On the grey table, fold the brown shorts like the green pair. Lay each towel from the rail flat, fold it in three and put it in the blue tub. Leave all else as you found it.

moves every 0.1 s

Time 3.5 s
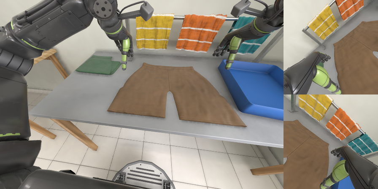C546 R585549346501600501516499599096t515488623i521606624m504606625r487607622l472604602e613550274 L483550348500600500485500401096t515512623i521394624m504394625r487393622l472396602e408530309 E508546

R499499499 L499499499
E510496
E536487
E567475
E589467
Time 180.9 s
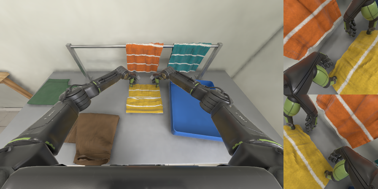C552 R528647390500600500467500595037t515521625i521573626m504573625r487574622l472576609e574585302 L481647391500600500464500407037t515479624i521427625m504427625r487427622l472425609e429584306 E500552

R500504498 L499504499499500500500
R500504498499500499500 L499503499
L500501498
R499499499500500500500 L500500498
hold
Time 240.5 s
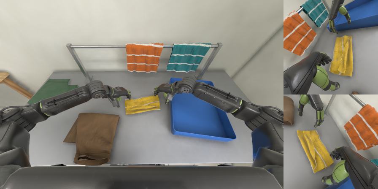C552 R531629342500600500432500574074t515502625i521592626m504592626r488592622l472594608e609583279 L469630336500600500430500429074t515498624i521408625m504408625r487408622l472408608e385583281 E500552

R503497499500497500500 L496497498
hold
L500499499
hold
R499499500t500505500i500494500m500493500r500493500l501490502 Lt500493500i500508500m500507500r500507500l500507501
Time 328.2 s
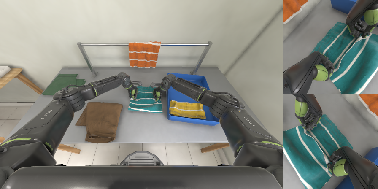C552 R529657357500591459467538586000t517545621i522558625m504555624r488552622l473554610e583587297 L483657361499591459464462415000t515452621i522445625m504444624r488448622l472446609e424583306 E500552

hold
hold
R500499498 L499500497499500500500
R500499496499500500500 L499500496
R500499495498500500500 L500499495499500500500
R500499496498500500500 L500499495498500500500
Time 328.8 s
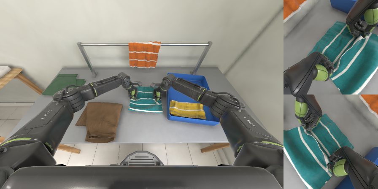C552 R529657356500591458467540586000t517545621i522558625m504555624r488552622l473554610e584587297 L483657360499591458464460416000t515452621i522445625m504444624r488448622l472446609e423583305 E500552

R500499496498500500500 L499499495
R499499496 L500499495499500500500
R499499497 L500499496499500500500
R500499498 Le503497502
hold
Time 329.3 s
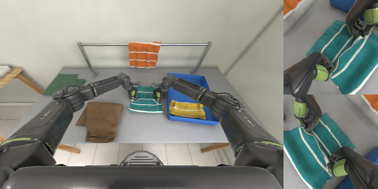C552 R529657355500590457467541585000t517545621i522558625m504555624r488552622l473554610e584588297 L483657358499590456464459416000t515452621i522445625m504444624r488448622l472446609e423583305 E500552

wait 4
R499499498 L499498499
hold
hold
hold
R500498500t500511496i499490496r500501500l500501500 L500498500t502492497i499507498m500503499r500499500l500499500
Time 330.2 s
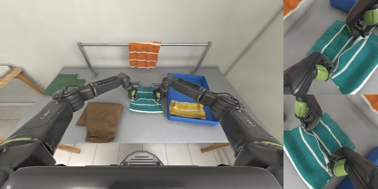C552 R528657354500590457467541585000t517545621i522558625m504555624r488552622l473554610e584588297 L483657359499590456464459416000t515452621i522445625m504444624r488448622l472446609e423583306 E500552

R500498501t499501499i499496498m500502500r500506500l499505500 L500498501t501502500i499501499m500499500r500495500l500495500
R499498502t498487502i499505500m500508501r500511500l499510500 L501498501t500515503i499493501m500493501r500492499l500491500
R499498502t498485503r500508500 L500498501t500516503m500494501r500492500l500491500
R499498501t499480503i500510501m500511501r500509500l501509500 L500498501t500519503i500489501m500490501r500488500l500489500
R500498501t500490502i500506501m500506501r500506500l501507500 L500498501t500509501i500495500m500496500r500493500l501494500
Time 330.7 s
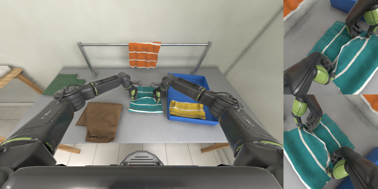C552 R528657356500590456467541585022t515528624i521566625m504566625r487564622l472566610e583587297 L483657360499590456464459416020t515470625i521435626m504435625r488435622l472433609e424583306 E500552

R500498502t500494500i500505500m500505500r500506500l501506500 L500498501t500507500i500494500m500495500r500493500l501494500
R499497502 L500498501i500497500r500497500
R499497501i500501500m500501500 L501498501
R499498501 L501498501
hold
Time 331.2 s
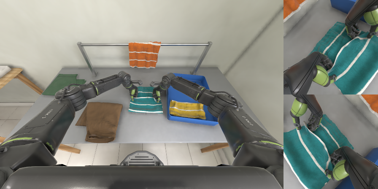C552 R528657357500590456467541585028t515525624i521569626m504569625r487569622l473571610e582587298 L483656361499590456464459416028t515475624i521432626m504432625r488431622l473429609e426582306 E500552

hold
L499499499
hold
Rt500494501i500506500m500506500r500507500l500507500 Lt500501500i500499500m500499500r500499500l500499500
R500498499502501500500t500491501i500509500m500509500r500509500l500509500 L500498501501500500500
R499497499505502500500t500495500i500505500m500505500r500505500l500505500 L500498504502500500500t500502500i500498500m500498500r500498500l500498500
R499497499507501499500t500491500i500509500m500509500r500508500l500508499 L501497505502500500500
R499498498507501499500t500496500i500504500m500504500r500504500l500504500 L501497504502500500500t500503500i500498500m500498500r500498500l500497500
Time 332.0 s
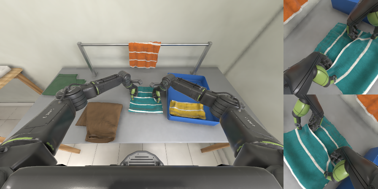C552 R528656358499593462469536588044t515517625i521577626m504577625r487577622l473579610e584587297 L483656363499591458464460416031t515476624i521430626m504430625r488429622l473428609e427582307 E500552

R498498498507502500500t500490500i500509500m500509500r500510500l500509500 L500496503503500500500t500502500m500498500r500498500
R499498498507502500500t500496500i500503500m500503500r500504500l500504500 L499495502503500500500t500503500i500498500m500498500r500498500l500497500
R498498498506501499500t500493500i500507500m500507500r500507500l501504500 L499495501502500500500m500498500r500498500
R497499497506501499500t500495500l500503499e504499499 L500495500503500500500t500502500i500498500m500498500r500498500
R498499497507502499500t500494500i500506500m500506500r500505500l500505499 L500495499505500500500
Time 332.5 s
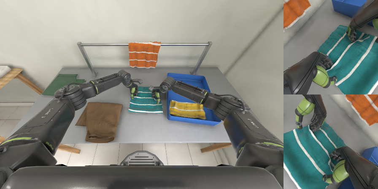C552 R527656357500597474472524593065t515507625i521587626m504587625r487588622l473589609e588587294 L484654365499593462464465414037t515479624i521427626m504427626r488426622l473424609e425581307 E500552

R498499498507502500500r500504500l499504499 L499494498506500500500t500502500i500498500m500499500r500499500l500499500
R497499497506502500500l500503499 L499492498506499500500t500501500m500499500r500499500
R497499496506502500500m500501500 L499491498507500500500t500502500i500498500m500498500r500498500l500498500
R497500495506502500500 L499491497507500500500m500499500
R497501495506501499500 L499490497507500500500m500499500l500498500
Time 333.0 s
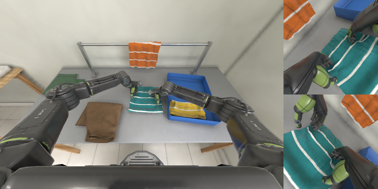C552 R525656357499599487476513596072t515503625i521590626m504590625r487591622l473592608e590589292 L483650365499597474464476410042t515482624i521425626m504425626r487424622l473422609e419580306 E500552

R496501495506501499500 L499490497507500500500m500499500
R496500495506502500500 L499490497506500500500e492494499
R497500496504501500500 L499493497
L500497498501500499500
hold
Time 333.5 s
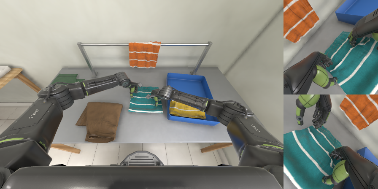C552 R524656356500600495477505597072t515503625i521590626m504590625r487591622l473592608e591591290 L483647364500598482464483408043t515482624i521424626m504424626r487424622l473421609e414578305 E500552

R500499499 L500499499500500500500
hold
R501499500
R502498502502500500500
R502498504504500500500
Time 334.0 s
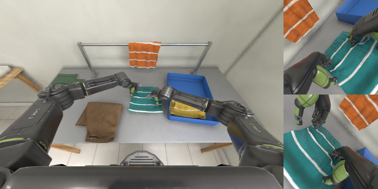C552 R525656357500600497477503597072t515503625i521590626m504590625r487591622l473592608e591591290 L483647364500598482464483408043t515482624i521424626m504424626r487424622l473421609e414578305 E500552

R503498506506500500500
R504498509506500500500
R504498512506500500500
R504498513506500500500
R504498513505500500500
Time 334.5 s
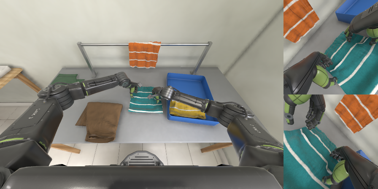C552 R527656363500600507477493597072t515503625i521590626m504590625r487591622l473592608e591592289 L483647364500598482464483408043t515482624i521424626m504424626r487424622l473421609e414578305 E500552

R503497514504500500500
R502497514504500500500
R502498514504500500500
R503498516503501500500e494497506
R503498516503501500500e493496507
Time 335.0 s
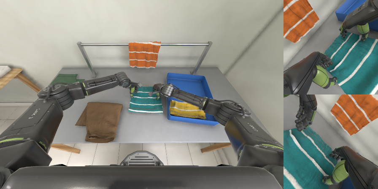C552 R529655372500599514478487597072t515503625i521590626m504590625r487591622l473592608e589592291 L483647364500598482464483408043t515482624i521424626m504424626r487424622l473421609e414578305 E500552

R502498513502500500500
R501496510
R500493506
R499490503
R498486502
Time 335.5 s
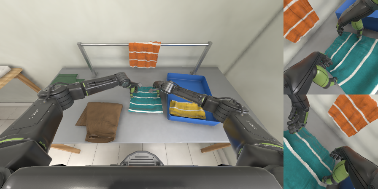C552 R529652377500599515478486596072t515503625i521590626m504590625r487591622l473592608e587590293 L483647364500598482464483408043t515482624i521424626m504424626r487424622l473421609e414578305 E500552

R497485501499500500500
R497487500
R498491500
R499495499
hold
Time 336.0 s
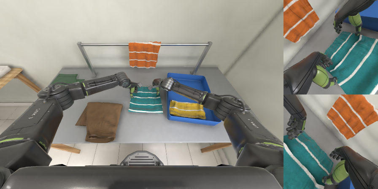C552 R528648377500599514478487597072t515503625i521590626m504590625r487591622l473592608e587588294 L483647364500598482464483408043t515482624i521424626m504424626r487424622l473421609e414578305 E500552

hold
hold
R499499498 L499499498 B501500500
R499499496 L499499496 B503499500
R498499495 L498499494 B505499500
R499499493 L498499493 B506498500
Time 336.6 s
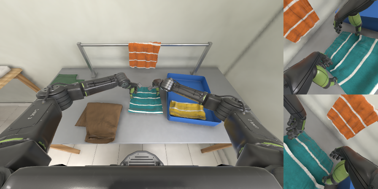C552 R527648376500599514478487597072t515503625i521590626m504590625r487591622l473592608e588588294 L482647363500598482464483408043t515482624i521424626m504424626r487424622l473421609e413578304 E500552

R498499491 L498500491 B508498499
R497499489 L497499489 B510498499
R496499488 L496499488 B512497500
R495499487 L496499486 B513496500
R496499486 L496499485 B514497499
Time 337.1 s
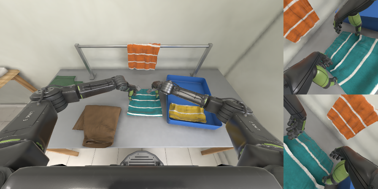C552 R525648370500599514478486597072t515503625i521590626m504590625r487591622l473592608e589590291 L481647357500598482464483408043t515482624i521424626m504424626r487424622l473421609e409579301 E500552

R497499485 L496499485 B515497499
R496499484 L496499485 B515496500
R495499484500499500500e504500498 L496499484 B515496500
R496499485 L496499484 B515497499
R497499486 L496499485 B514497499
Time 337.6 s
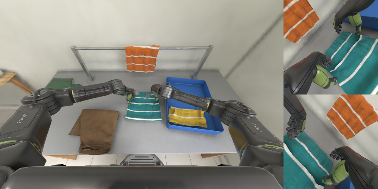C552 R523647362500599514477486596072t515503625i521590626m504590625r487591622l473592608e592591289 L478647349500598483464484408043t515482624i521424626m504424626r487424622l473421609e403579298 E500552

R496499486 L496499486e493496497 B513496499
R496498487 L496499487e494497497 B513496500
R497499488 L498498488 B512497500
R497500489 L498499490 B510498500
R498499491 L497499491 B508498499
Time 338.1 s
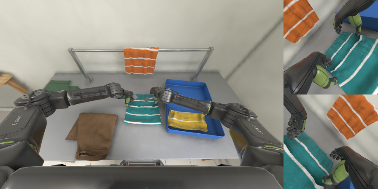C552 R521648356500599514477486596072t515503625i521590626m504590625r487591622l473592608e593592287 L476647343500598482464483408043t515482624i521424626m504424626r487424622l473421609e399579296 E500552

R498498493 L497499492 B506499500
R499499495 L499499495 B504499500
R499499497
L500499498
hold
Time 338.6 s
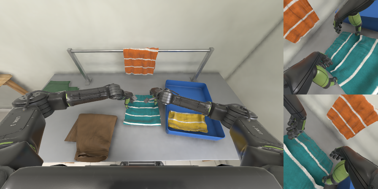C552 R521648355500599514477486596072t515503625i521590626m504590625r487591622l473592608e593593287 L476647341500598482464483408043t515482624i521424626m504424626r487424622l473421609e399579296 E500552

hold
hold
hold
R500498494t500503500i500497500m500497500r500496500l500498501 L500499496501500500500
R501497487499499500500m500495500l500495501 L500498493502500500500
R502497480t500503500i500497500m500495500r500496500 L500497489504500500500
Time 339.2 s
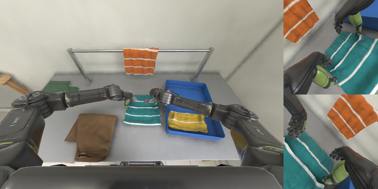C552 R521647352500599513476487596068t515505625i521588626m504588625r487588622l473589609e595593286 L476647340500599484464485408043t515482624i521424626m504424626r487424622l473421609e398579295 E500552

R501497476499498501500t500509500i500492500m500495500r500495500l500495500 L501497486505500500500
R501497472498498501500t500503500i500497500m500495500r500495500l500496500 L501498483505500500500
R502498470498498500500t500508500i500493500m500495500r500495500l500496500 L500498482505500500500
R502498469498497500500t500503500m500495500r500495500l500495500 L500499481505500500500
R501499469498497501500m500495500r500495500e511498491 L500499480506499500500
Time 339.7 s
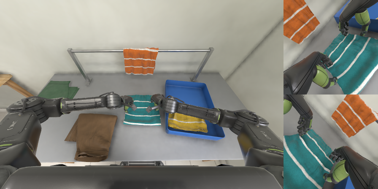C552 R521646337499599511473489596051t515513625i521580626m504580626r487581622l473582609e600593281 L476646332500600493464494407043t515482624i521424626m504424626r487424622l473421609e394582291 E500552

R501499469498498501500t500503500i500496500m500496500r500495500l500497500 L501499479506500500500
R501499469498498500500t500504500 L501500479505500500500
R501502469499498500500t500505499i500496499 L500502478504500499500
R501504470499498500500t500502500i500499500 L500504478504500499500e495506491
R500506472 L500506478504500499500
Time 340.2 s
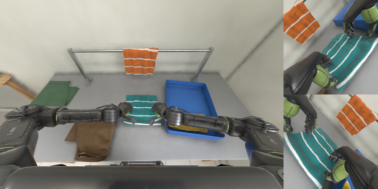C552 R522647321497600508469492595042t515518624i521575625m504576625r487577622l473579609e605594275 L476647321501600503465503406043t515482624i521424626m504424626r487424622l473421609e391586286 E500552

R500506475499499500500t500499500i500501500 L501506480503500499500
R500506480 L500506484502500499500
R500504486500499500500 L500503489502500499500
R500502493 L500502494
L500500498
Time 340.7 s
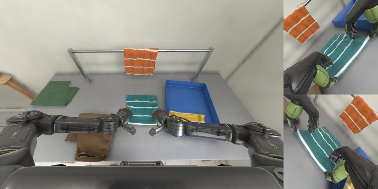C552 R522651312497600507467492594043t515517624i521576625m504576625r487577622l473579609e606597270 L476650314503600508465508407043t515482624i521424626m504424626r487424622l473421609e390590282 E500552

hold
hold
hold
hold
R500500498 L500501498
R500503497 L500503497
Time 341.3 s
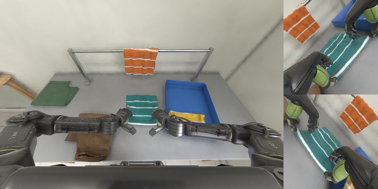C552 R521651312497600507467492594044t515517624i521576625m504576625r487577622l473579609e606597270 L476651314503600507465508407043t515482624i521424626m504424626r487424622l473421609e390591282 E500552

R500506496 L500505497
R500507496e500501500 L500507497
R500508497 L500509498
R500509499 L500510498
R500510499 L500509499
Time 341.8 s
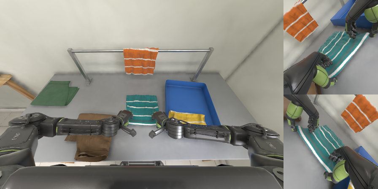C552 R521655311497600507467492594044t515517624i521576625m504576625r487577622l473579609e606598269 L476655313503600507465508407043t515482624i521424626m504424626r487424622l473421609e391593281 E500552

R500509499 L500508499
R500506499 L500506499
R500504499 L500504499
hold
L500500499
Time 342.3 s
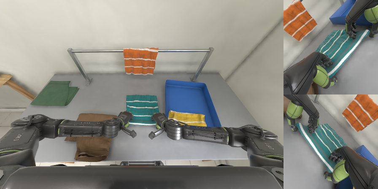C552 R522659311497600507467492594044t515517624i521576625m504576625r487577622l473579609e605599268 L476658313503600507465508407043t515482624i521424626m504424626r487424622l473421609e391594280 E500552

hold
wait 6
R500500500 L500500500
R500501500 L500501500
R500502499 L500502499
R500502499 L500502499
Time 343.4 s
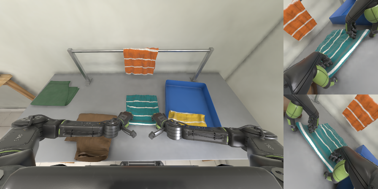C552 R522659311497600507467492594043t515517624i521576625m504576625r487577622l473579609e605600268 L476659313503600507465508407043t515482624i521424626m504424626r487424622l473421609e391594280 E500552

R500502499 L500502499
R500503499 L500503499
hold
Lt501501501
R500502500 L499502500
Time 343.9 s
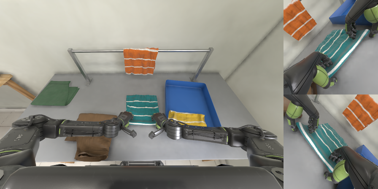C552 R522660311497600507467493594043t515518624i521576625m504576625r487577622l473579609e605600269 L476659314503600507465508407043t514482624i521424626m504424626r487424622l473421609e392595280 E500552

Lt502501501
L499502499
Lt502501500
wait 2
R500502499500500500500t501501501 L500502499500500500500
R500502499499500499500 L500502499498500501500
R500502500498500499500t501503500i500498500m500499500r500494500l500493500 Lt501497500i500503500m500501500r500507500l500507500
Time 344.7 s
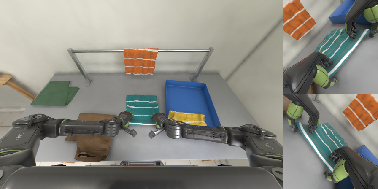C552 R522660311498600505467494594043t515518625i521576625m504576625r487576622l473579609e605599269 L476660314502600505465505407043t515482624i521424626m504424626r487424622l473422609e392594281 E500552

Rt501509498i500495499m500496499r500493500 L500502500t501492499i500505499m500503499
R500501500t501516497i500491499m500495499 Lt501485498i499508499m500505499
Rt502524494i500488498m500493498r500497500l500498500 Lt502477494i499511497m500507498r500502500l500503500
Rt501516496m500494499r500497500l500497500 L500501500t501482496i500510498m500506499r500503500l500503500
R499499500501500500500t501514496i500491498m500493499r500495500l500495500 L501500500t501484495i500510498m500507499r500504500l500504500
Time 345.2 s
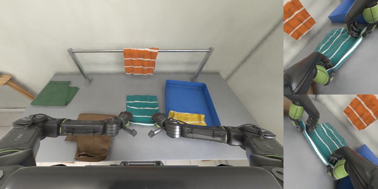C552 R521660311498600505467495594010t517540620i521563623m504568624r487568622l473570609e605599269 L476660314502600505465505407010t516460620i521438623m504432624r487432622l472430609e392594281 E500552

R499500500t501509497i500492498m500493499r500495500l500494500 L501500500t501490497i500508498m500506499r500505500l500505500
R500502500t500507498r500495500l500495500 L500501500i500506499m500506499r500505500l500505500
R500502500t500505499i500494499m500495500r500496500l500496500 L499501500t500494499i500506499m500505500r500505500l500505500
R500503500t500505499r500496500l500497500 L499502500m500504500
R500503500500500500500t500507498i499493499m500496500r500497500l500497500 L500502500t500492497i500507498m500504499r500503500l500503500
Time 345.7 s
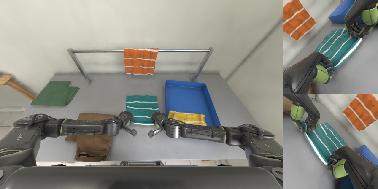C552 R521661312498600506467494594000t517545619i521558623m504561623r487561622l472563609e604600270 L477660315502600506465506407000t517456620i521442623m504439623r488439622l472437609e392595281 E500552

R500503500500500500500t501508497i499493498m500496500r500497500l500496500 L500502500500500500500t500491497i499508498m500504499r500504500l500504500
Rt501510497i499492498m500496500r500497500 L500502501i499509498m500504500
R501502500t501510496m500496499r500497500l500497500 Lt501490496m500503500
R501502500500500500500t501511496i500491497m500496499r500497500l500498500 L499503501t501488495i500510497m500503500r500502500l500502500
R500503501t501512495i500490497m500496499r500497500l500498500 Li500511497m500504499r500502500l500502500
